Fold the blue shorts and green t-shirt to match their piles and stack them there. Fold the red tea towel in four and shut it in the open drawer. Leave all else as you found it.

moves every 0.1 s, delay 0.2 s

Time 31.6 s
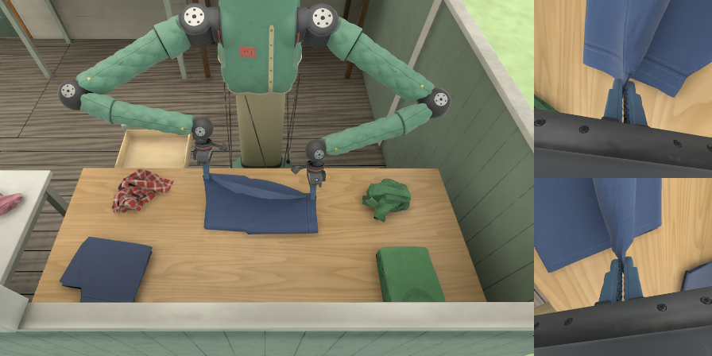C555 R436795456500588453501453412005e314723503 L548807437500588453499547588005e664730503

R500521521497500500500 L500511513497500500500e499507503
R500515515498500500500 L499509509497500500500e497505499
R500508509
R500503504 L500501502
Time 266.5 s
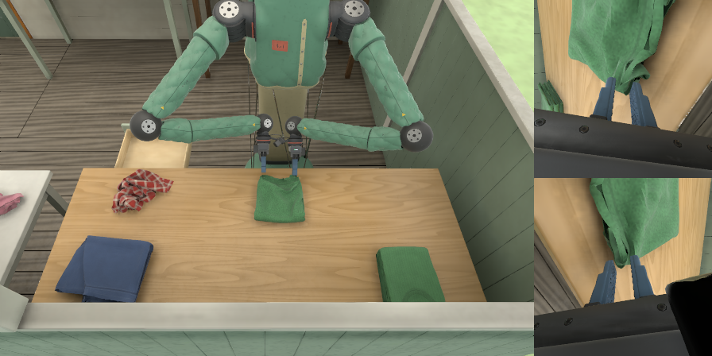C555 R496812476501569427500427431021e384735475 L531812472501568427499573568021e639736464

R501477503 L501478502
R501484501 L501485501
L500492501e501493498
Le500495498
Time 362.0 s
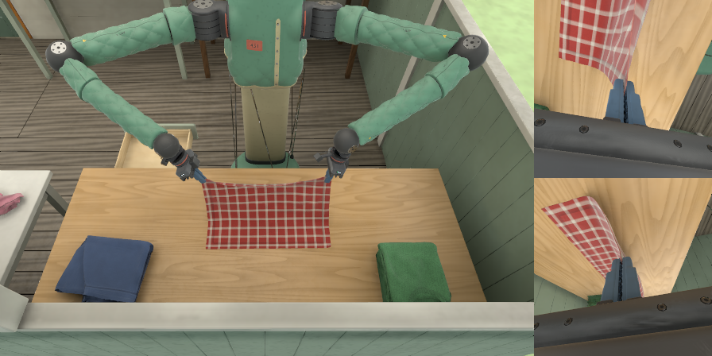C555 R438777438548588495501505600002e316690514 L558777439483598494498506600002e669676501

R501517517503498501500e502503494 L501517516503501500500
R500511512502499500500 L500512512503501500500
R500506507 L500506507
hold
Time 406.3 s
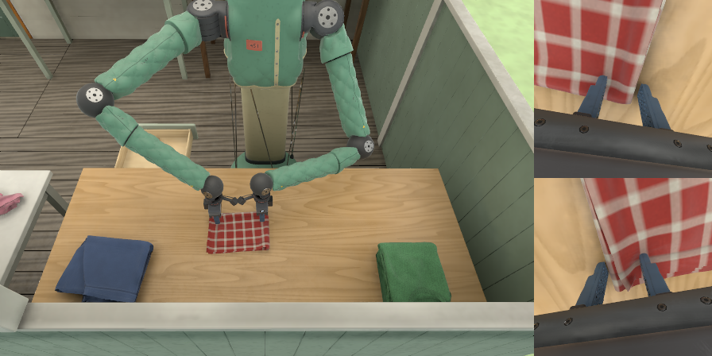C555 R447825421500600494506494400035e352701472 L494825424501600492494508600033e602784492

R501501497 L502503498
R500501498498500500492 L502503498499500501493
R500501497498500500500 L502503497498500501500
R500501498498500500493 L501503497497500500492
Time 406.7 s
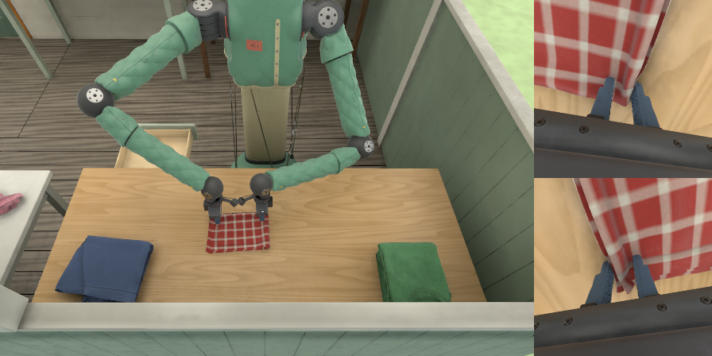C555 R447825419500600491506491401020e352701472 L494825423500600490494510599020e603784492

R500501497497500500500 L501503497497500500500
R500501497496500500494 L501503497496500500493
R500501497494500500500 L502503498495500500500
R500501498494500500500 L502503499496500500500
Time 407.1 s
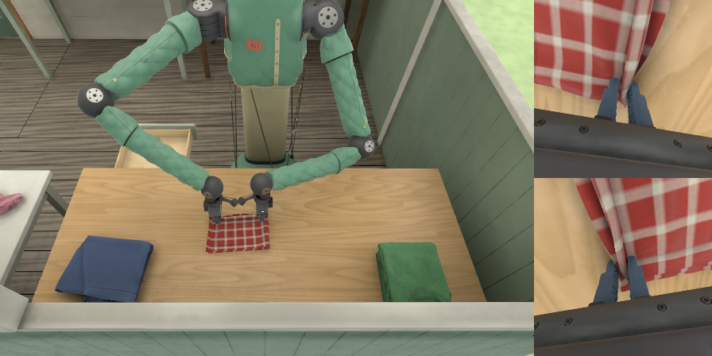C555 R447825418500599487506487401011e352702472 L494824421500599485494515599010e603784492

R500501499497500500495 L502503499498500500495
R500501499499500500495 L501503500499500500495
R500501500
hold
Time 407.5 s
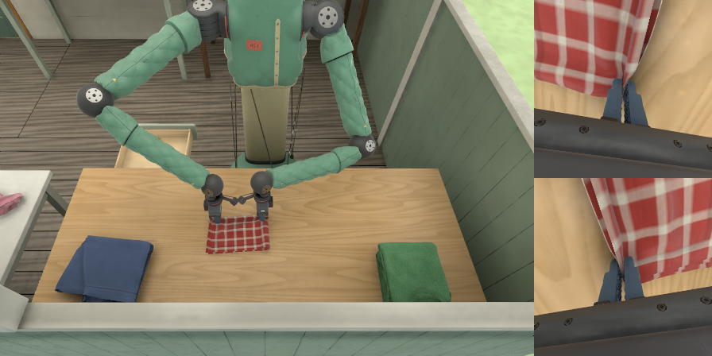C555 R447825417501598482506482402006e351702473 L495824420500598480494520598005e604784492

R500501501
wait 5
R500495500499500500500 L501497501500500499500
R500488499498500500500e500494499 L501490500499500499500
R500479498497501500490e500490499 L501481498497500500500
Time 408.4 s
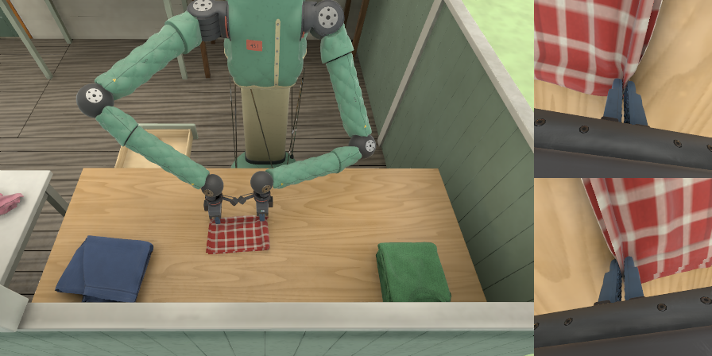C555 R447824417501598481506481402005e350702473 L495824420500598480494520598004e604784492

R500471497496501500500 L502472496496500500500
R501468496496501500500 L502468495496501500500
R500468495497501500500 L501469495497501499490
R500470494497501501500 L501470493498501499500
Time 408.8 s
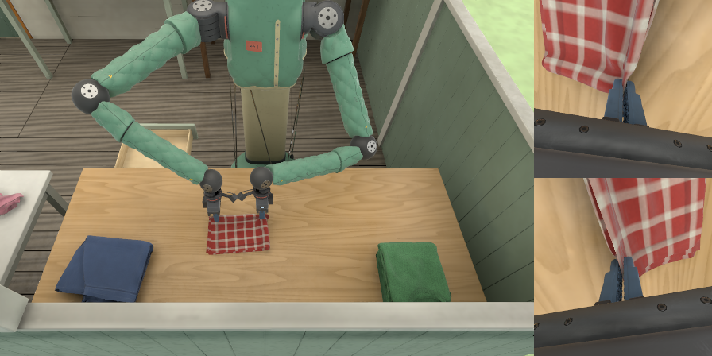C555 R447814415501597476505476403005e348697475 L495814418500597475495525597004e605781489

R500470493e500486499 L501470492498501500500
R501470493498501500500e502486498 L502470492498501500500
R501470494498501500500e499487500 L502470493498500500500
R500470497498501500500e498488502 L501470495498500500500
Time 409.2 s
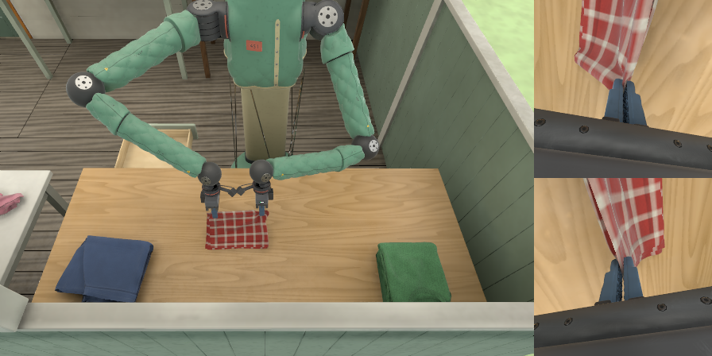C555 R448801412501596473504473404005e346690476 L495802415500596472497528596003e605777485

R500469499498501500500 L501469497498501500500
R501469500 L501469498
R501470501499501501500 L502470498499501499500
R501468500 L502469498
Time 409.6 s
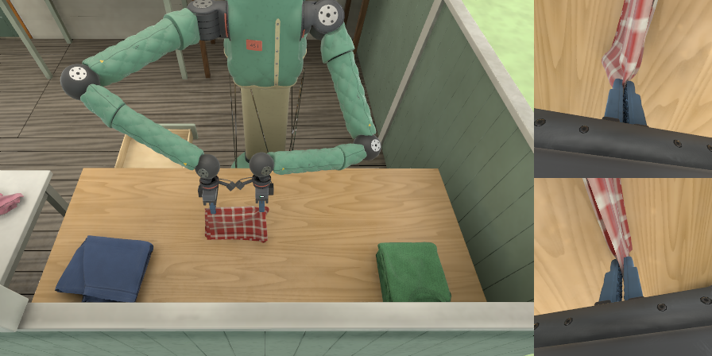C555 R447789411501596471503470404005e344684478 L495789413500595470497530595003e605772481

R500470500499501500500e499487502 L502470499499501500500
R501475500 L501475500
R501481501 L501482501
R501489501 L502489501
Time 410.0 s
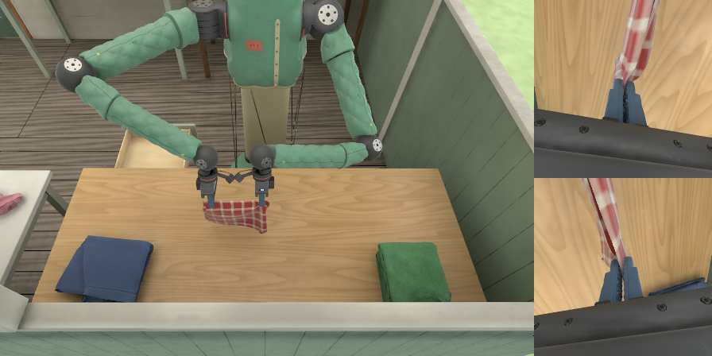C555 R448777410501595469502469405005e342679480 L495778412500595469499531595003e604768477

hold
hold
hold
hold
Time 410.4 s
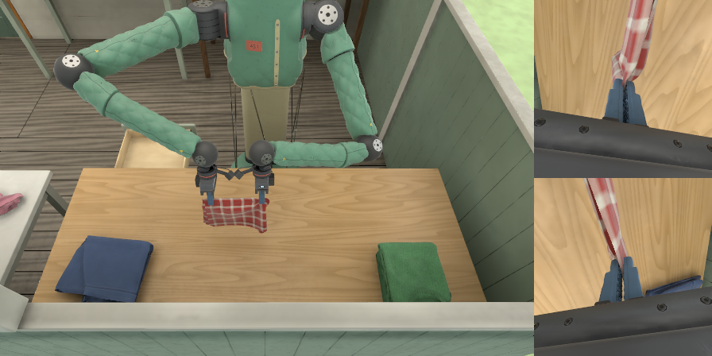C555 R448775410501595469502469405005e342678481 L495775412500595469499531595003e603767476

L501499501
hold
hold
hold
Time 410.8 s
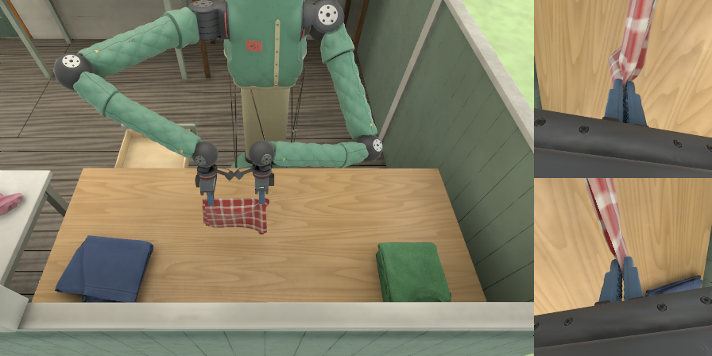C555 R448775410501595469502469405005e342678481 L495775412500595469499531595003e603767476

hold
hold
hold
hold
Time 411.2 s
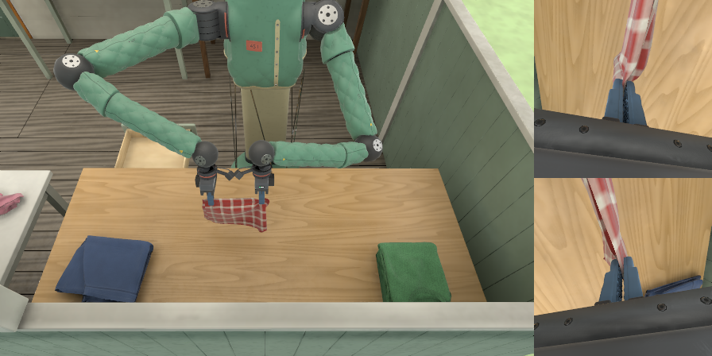C555 R448775410501595469502469405005e342678481 L495775412500595469499531595003e603767476

hold
hold
hold
hold
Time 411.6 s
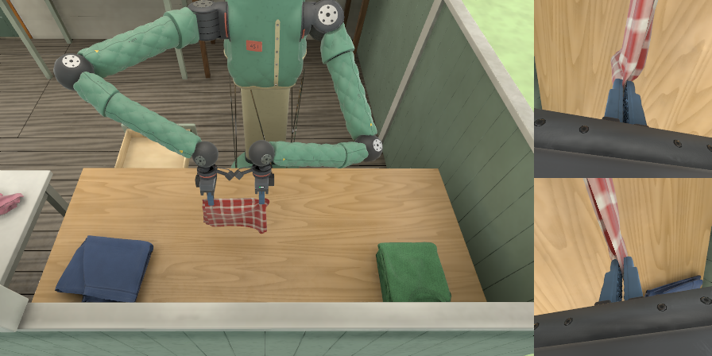C555 R448775410501595469502469405005e342678481 L495775412500595469499531595003e603767476

hold
hold
hold
hold
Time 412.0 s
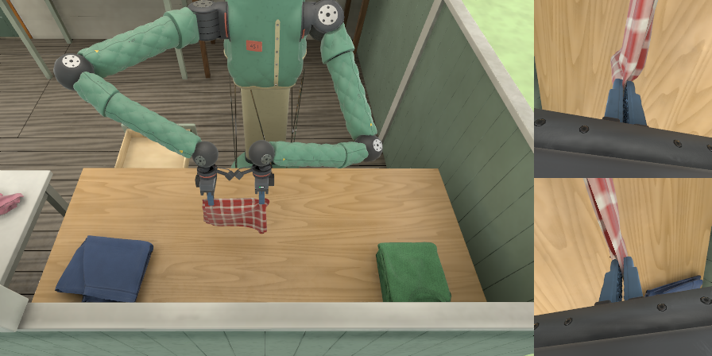C555 R448775410501595469502469405005e342678481 L495775412500595469499531595003e603767476

hold
hold
B497497500
B493491500
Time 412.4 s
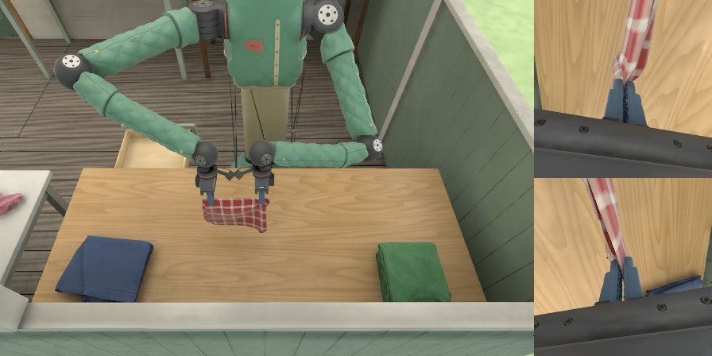C555 R448775410501595469502469405005e342678481 L495775412500595469499531595003e603767476

B488485500
B484480500
B479476500
B474470500
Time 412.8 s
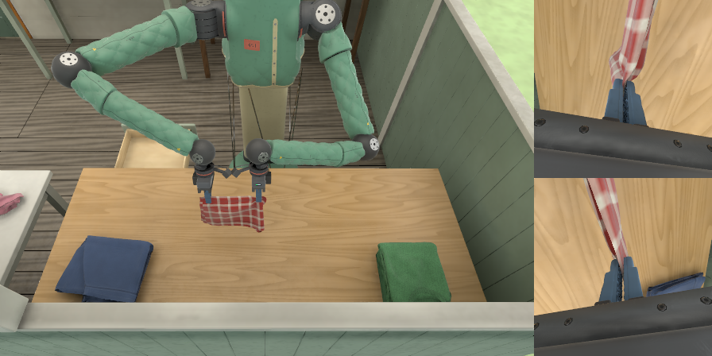C555 R442775415500595469502469405005e336678486 L489776416500595469499531595003e598767480

B470465500
B467461500
B463456500
B461453500
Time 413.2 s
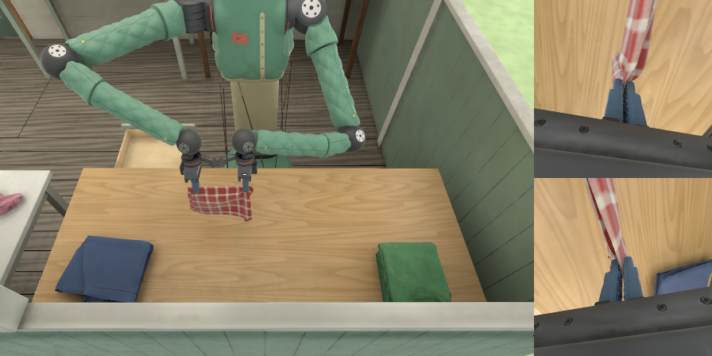C555 R428775427501595469502469405005e321678498 L475776429500595469499531595003e583767493

B458450500
B457448500
B454445500
B454446501
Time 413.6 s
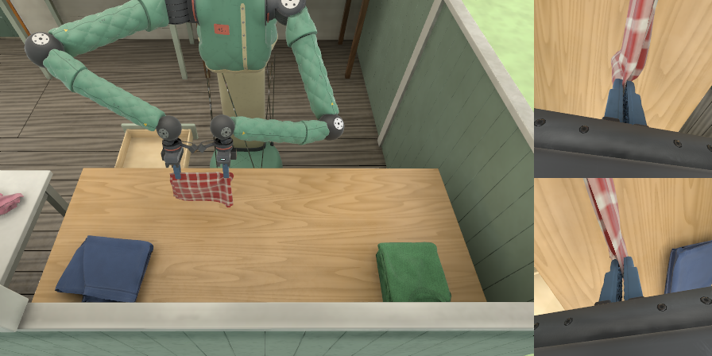C555 R406775445501595469502469405005e300678515 L453776446500595469499531595003e562767510

B452443500
B453444500
B453444500
B454445500
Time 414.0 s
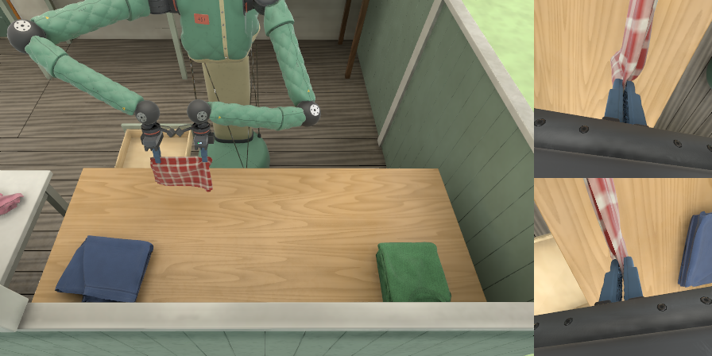C555 R383775465501595469502469405005e277678535 L430775466500595469499531595003e538767530

B455446500
B457449500
B460452500
B463456500
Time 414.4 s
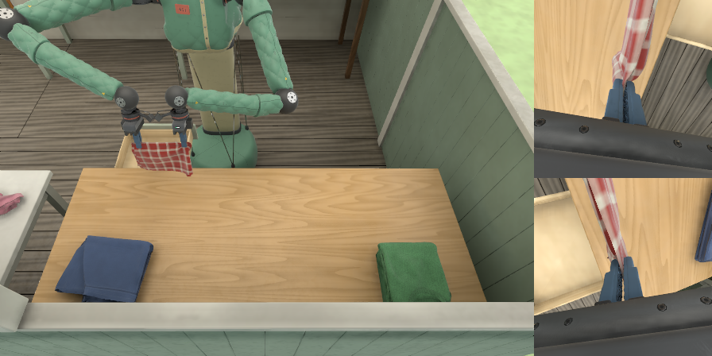C555 R360775484501595469502469405005e254678554 L407775485500595469499531595003e516767549

B465459500
B469464500
B473468500
B477472500
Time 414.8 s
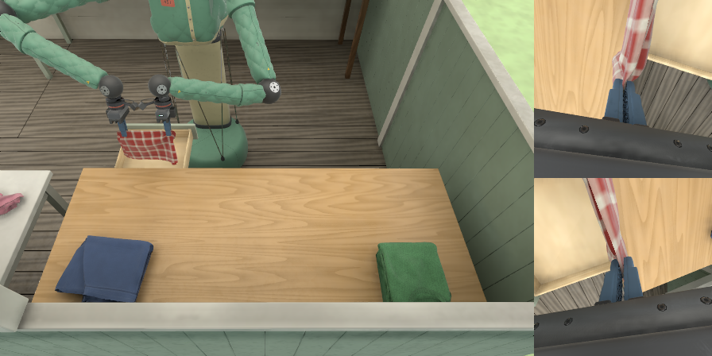C555 R343775498501595469502469405005e237678568 L390776500500595469498531595003e498767564

B481478500
B486484500
B491489500
hold
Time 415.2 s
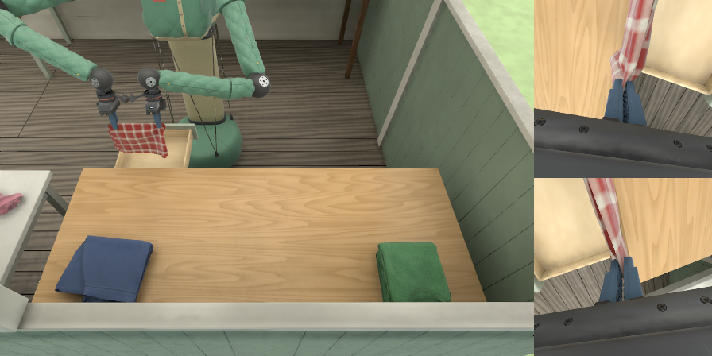C555 R332775507501595469502469405005e227678576 L379775509500595469499531595003e488767572

hold
hold
hold
hold
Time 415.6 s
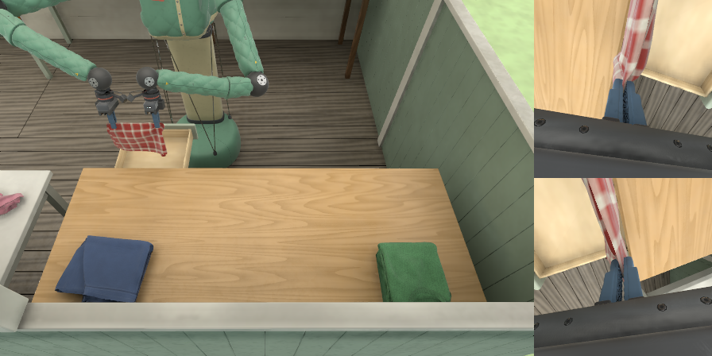C555 R332776507501595470502470405005e226678577 L379776508500595469498531595003e487767573

hold
hold
hold
hold
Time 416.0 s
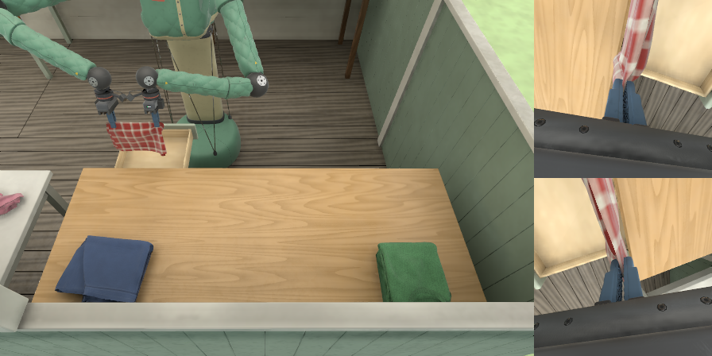C555 R331775508501595469502469405005e225678578 L378775509500595469499531595003e487767573

L502499501
hold
L500498502
hold
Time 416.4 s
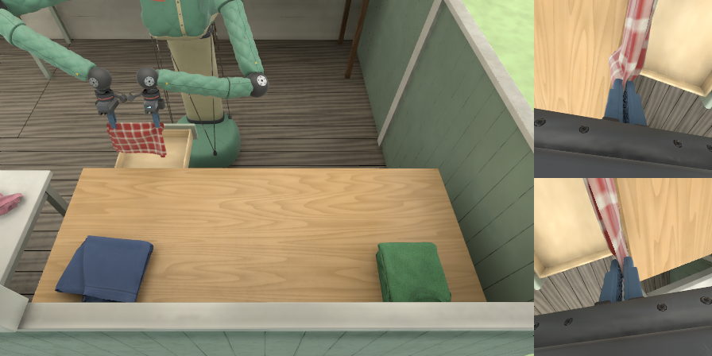C555 R332775507501595470502469405005e225678577 L379776509500595469498531595003e487767573

hold
hold
hold
hold
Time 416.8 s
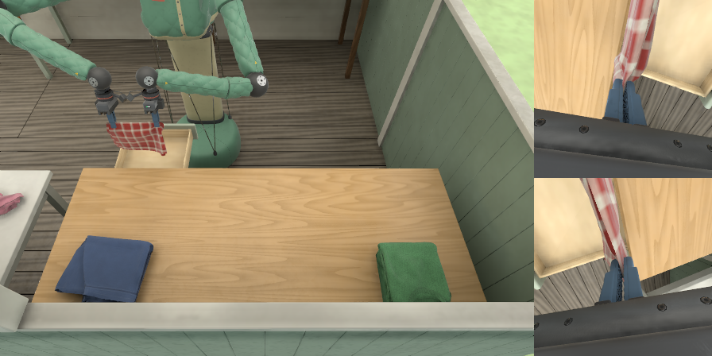C555 R331775507501595469502469405005e225678577 L378775509500595469499531595003e487767573

hold
hold
hold
hold
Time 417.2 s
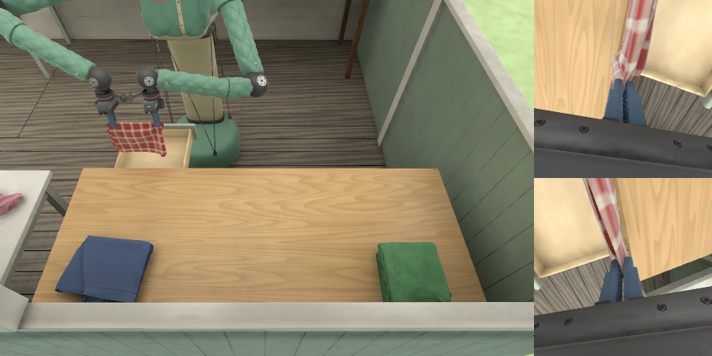C555 R331775507501595469502469405005e225678577 L378776509500595469498531595003e487767573

hold
hold
hold
hold
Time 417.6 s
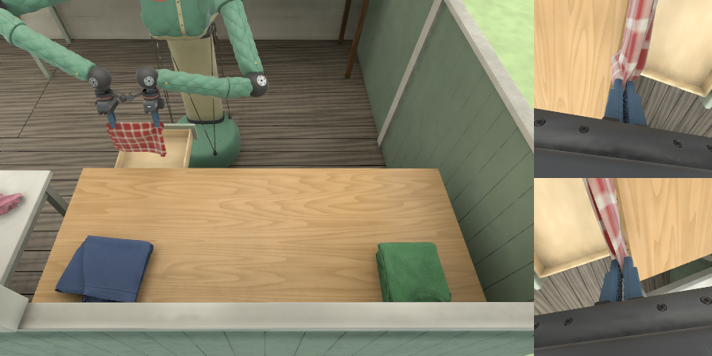C555 R331775507501595469502469405005e225678577 L378775509500595469499531595003e487767573

hold
hold
hold
hold
